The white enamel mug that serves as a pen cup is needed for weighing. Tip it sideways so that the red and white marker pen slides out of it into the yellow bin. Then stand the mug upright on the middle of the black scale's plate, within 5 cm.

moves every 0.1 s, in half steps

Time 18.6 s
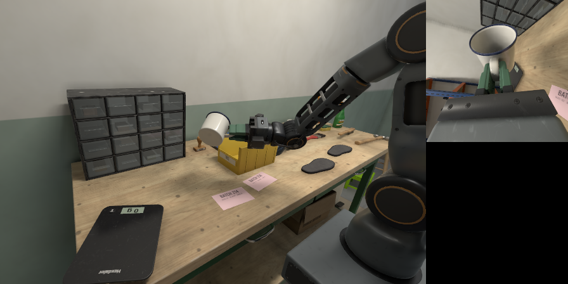C522 R516552395400504508508588547013e598484348

R449508442534482499500
R449510442534482499500
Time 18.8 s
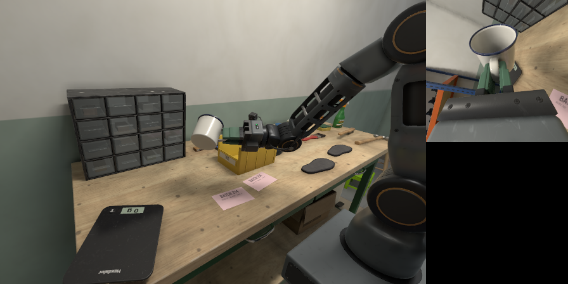C522 R510553389400504502505581558013e596485349

R449512442534484499500
R448514441534484499500
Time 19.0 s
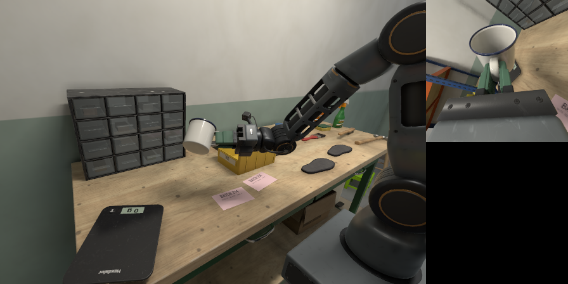C522 R505555383400505497502573568013e593485349

R448514441534482499500
R449516442533482498500
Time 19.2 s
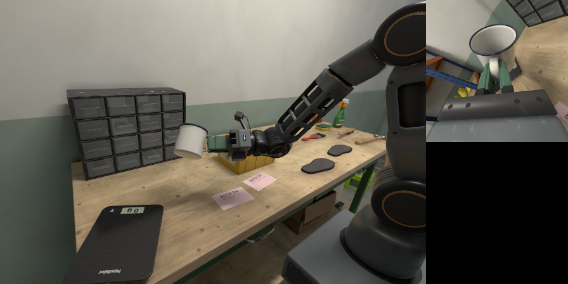C522 R499557376401507491497564577013e590486349

R449518442533482498500
R448518441534482499500
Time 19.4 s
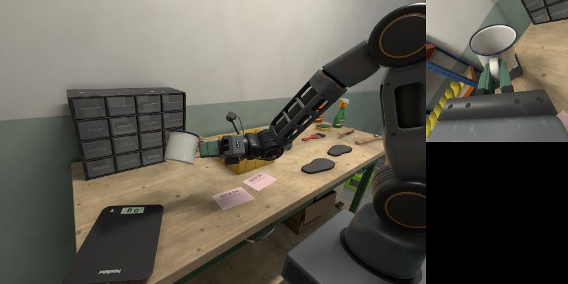C522 R494559370402509485492554584013e587487349

R448520441534484499500
R448522441534484499500
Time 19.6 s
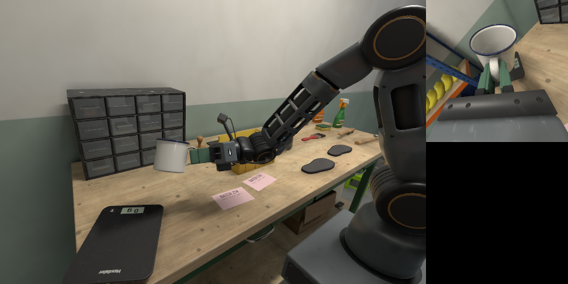C522 R488561364403512481487543590013e583488348

R447522443533482500500
R447524443533482498500
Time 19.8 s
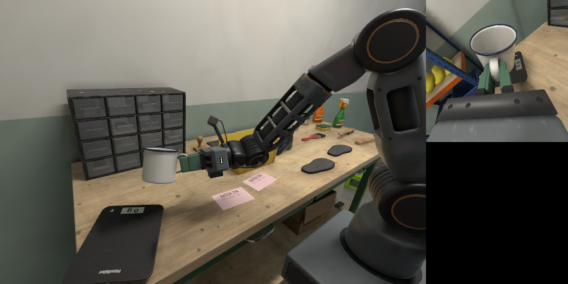C522 R482564357404514475481531593013e579489348

R448526444533482498500
R450528445534484499500
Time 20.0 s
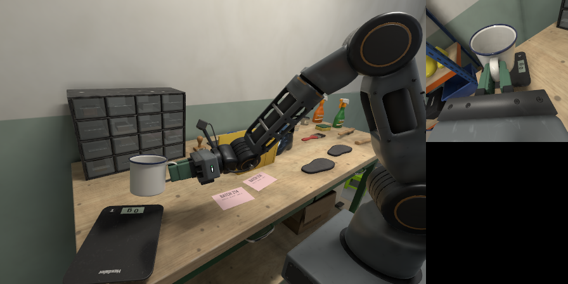C522 R477566351406519471475520595013e575491347

R450536445534484499500
R452546446532484499500
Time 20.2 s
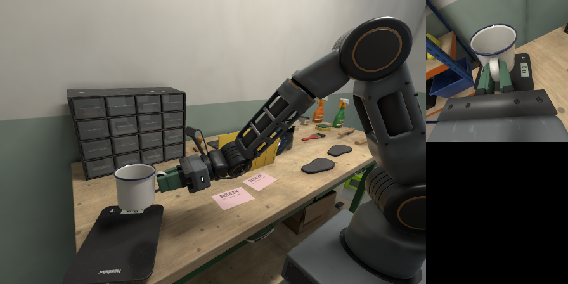C522 R472571345408523469469507595013e570493346

R456558451522488500500
R464566460512494501500
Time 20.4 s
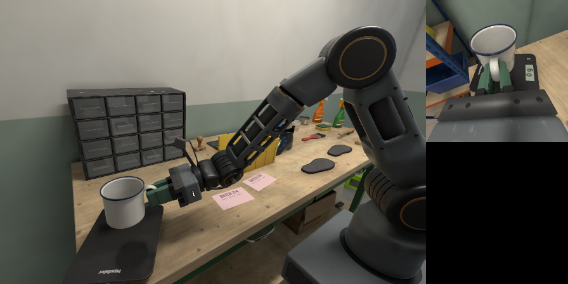C522 R467577340409525467466501594013e564496345

R479566474
R491556489
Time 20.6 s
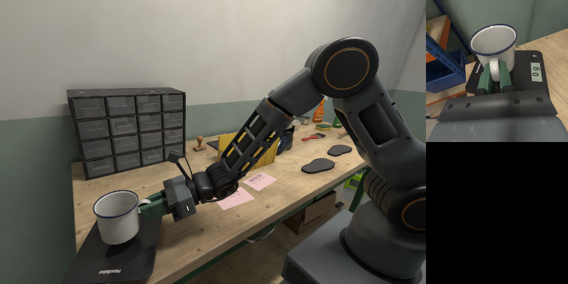C522 R465584337409525467465500594013e559500345

R497538498500500500500
R500524500
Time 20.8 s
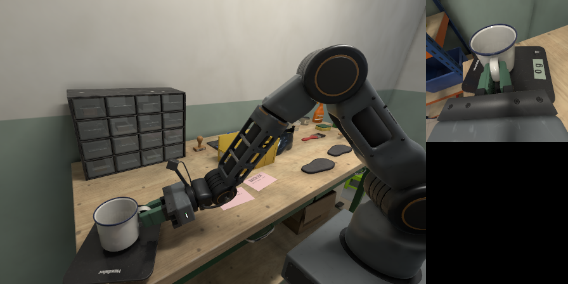C522 R465588337409526466465499594013e555503345

R502510501
hold
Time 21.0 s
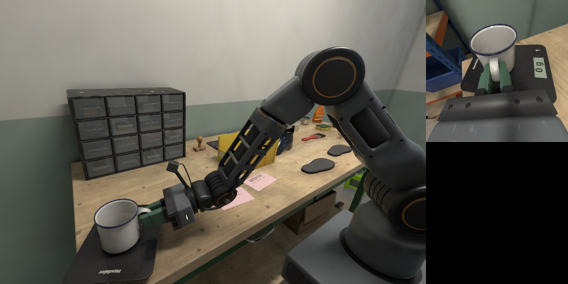C522 R465589337409526467465499594013e555504345

hold
hold
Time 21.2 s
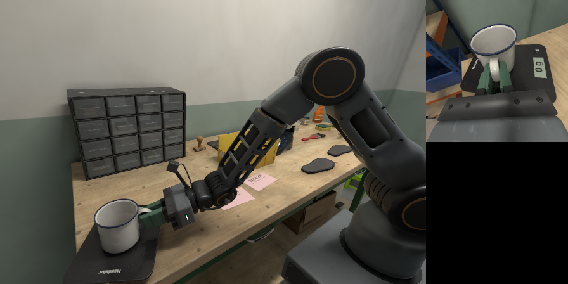C522 R465589337409526467465500594013e555504345

R500500500
R500502500
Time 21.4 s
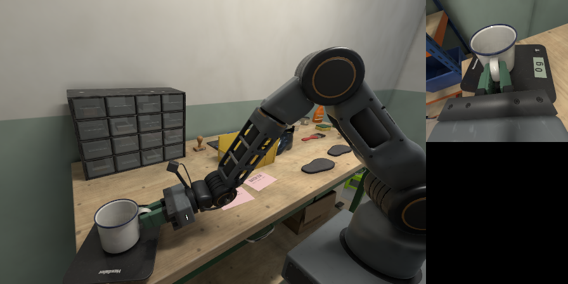C522 R465589337409526467465500594013e554504345

R500506500
R500506500
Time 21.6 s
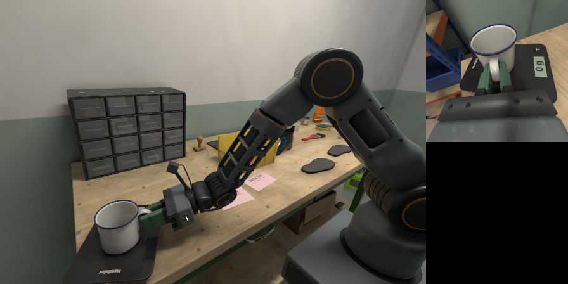C522 R465590337409526467465500594013e554504345

R500506500
R500506500
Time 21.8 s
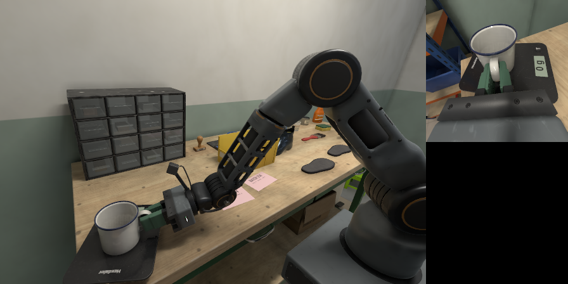C522 R465590337409526467465500594013e554505345

R502506501
R500500500
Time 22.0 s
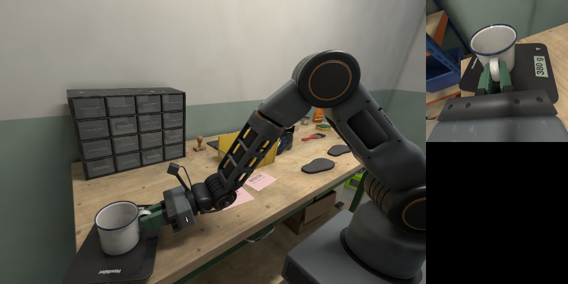C522 R465590337409525466465500594013e553505345

hold
hold
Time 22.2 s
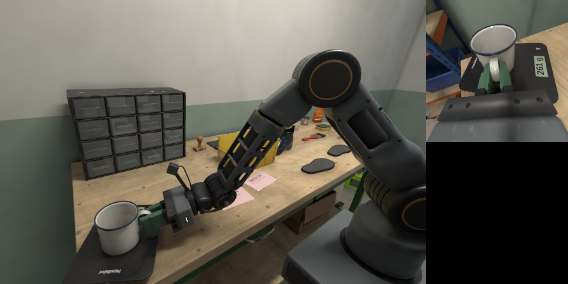C522 R465590337409526467465500594013e553505345

hold
hold
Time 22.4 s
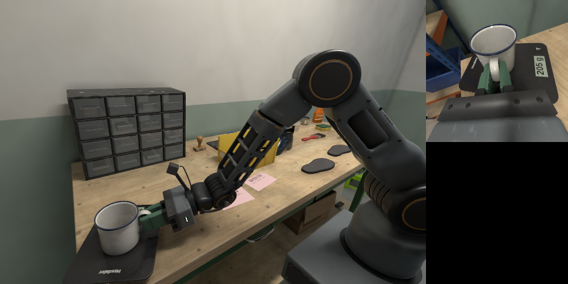C522 R465590337409526467465500594013e553505345

hold
R502500501500500500529
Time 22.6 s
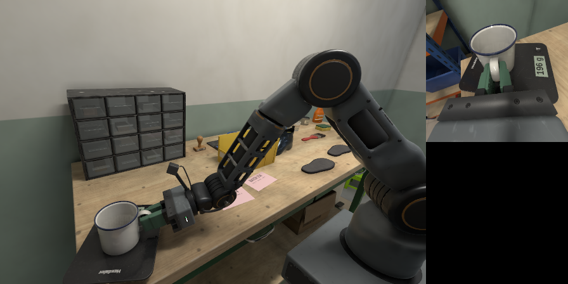C522 R465590337409526467465500594013e553505345

hold
hold
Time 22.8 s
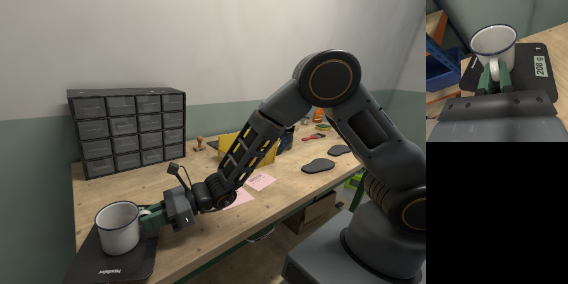C522 R465590337409526467465500594013e553505345

hold
hold
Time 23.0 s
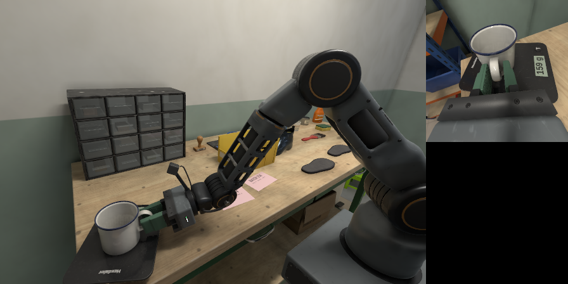C522 R465590337409526467465500594025e554505345

hold
hold
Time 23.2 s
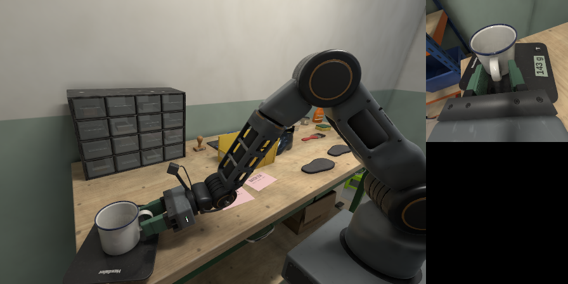C522 R465590337409526467465500594042e553505345

hold
R500500500498500499540
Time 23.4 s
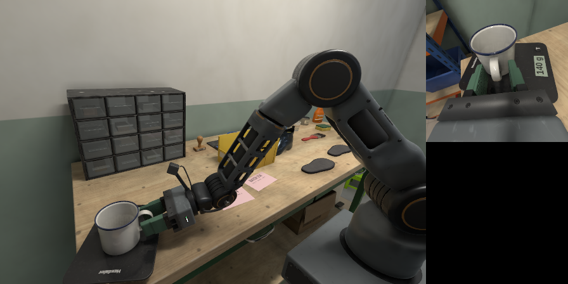C522 R465590337409526467465500594042e554505345

R508498503498500499540
R520496506500500500540
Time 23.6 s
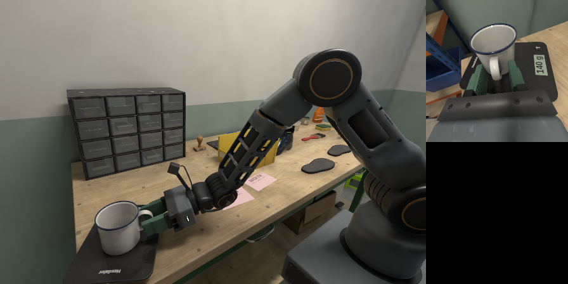C522 R466590338409526466465500594045e554505346

R541492515500500500540
R556486520500500500540
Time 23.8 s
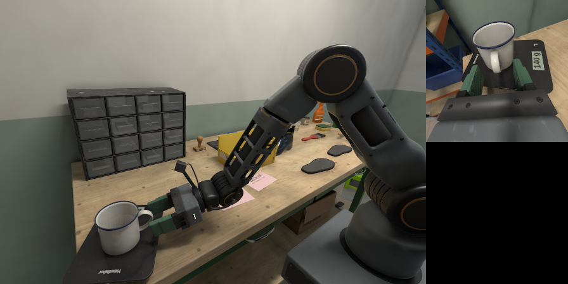C522 R471589340409526466465500594063e556503346

R568474524500500500535
R571462523
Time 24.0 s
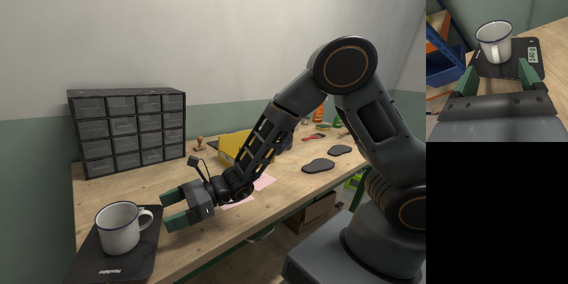C522 R478586342409526467465500594081e560499347

R564450523
R552442520
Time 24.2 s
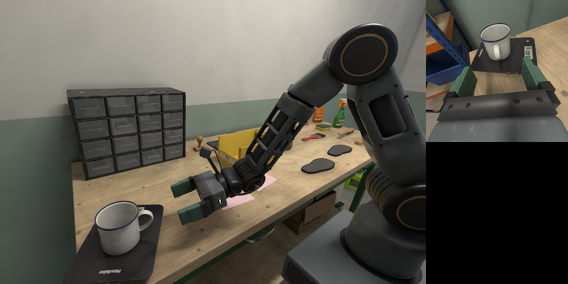C522 R485580345409526467465500594093e567495348

R534450513
R520464506
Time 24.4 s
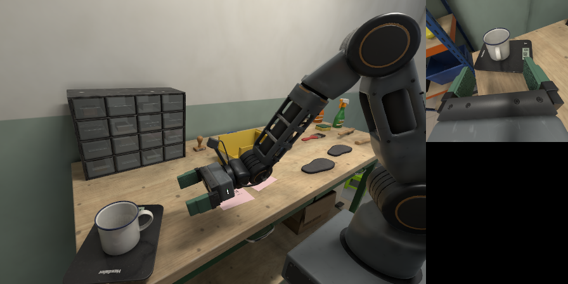C522 R488575346409526467465500594094e574491347

R508482503
hold
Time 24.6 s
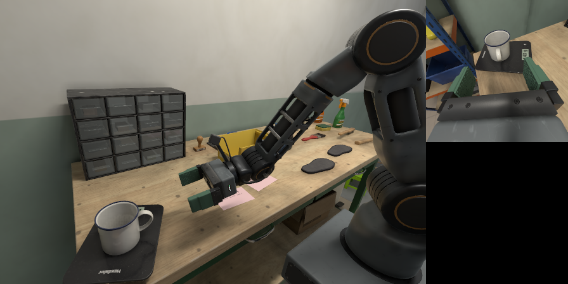C522 R489574346409526466465500594094e577490346

hold
hold
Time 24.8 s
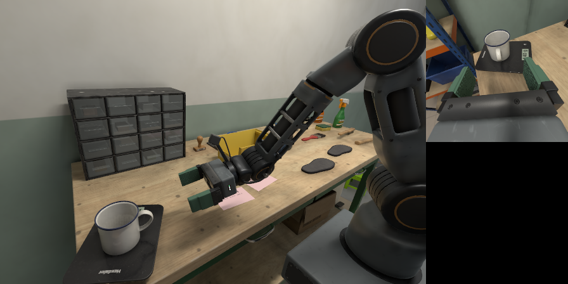C522 R488574346409526466465500594094e577490346

hold
hold
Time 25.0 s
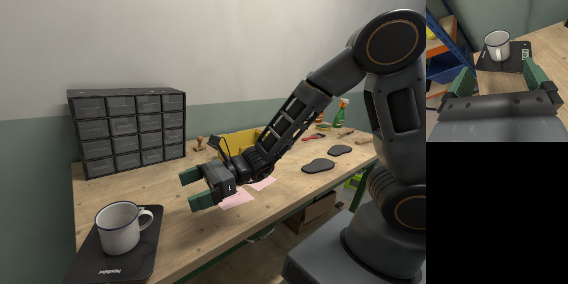C522 R488574346409526466465500594094e577490346

hold
hold
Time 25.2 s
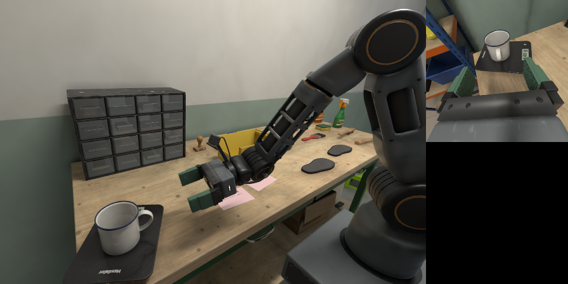C522 R488574346409526466465500594094e576490346

hold
hold
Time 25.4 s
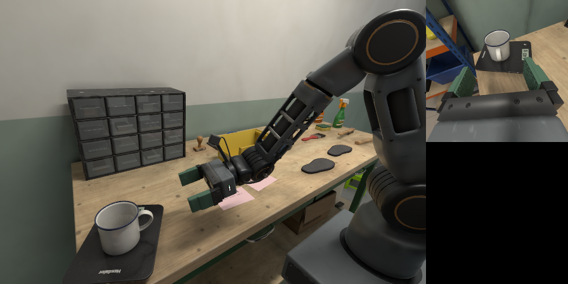C522 R488574346409526466465500594094e576490346

hold
hold
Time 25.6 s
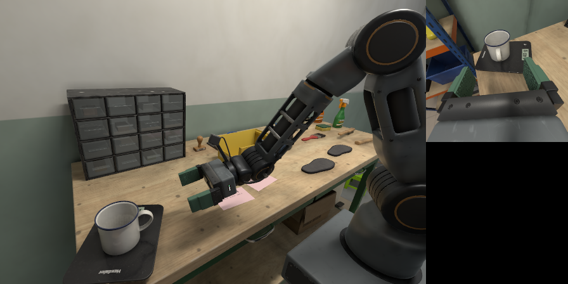C522 R488574346409526466465500594094e576490346

hold
hold
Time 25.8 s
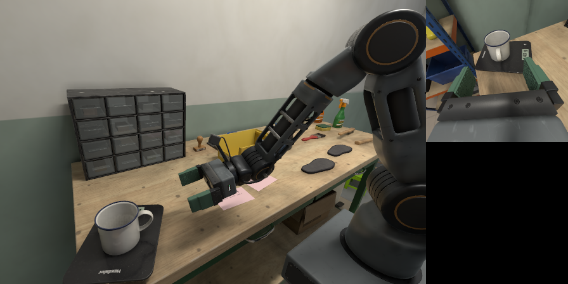C522 R488574346409526466465500594094e576490346

done
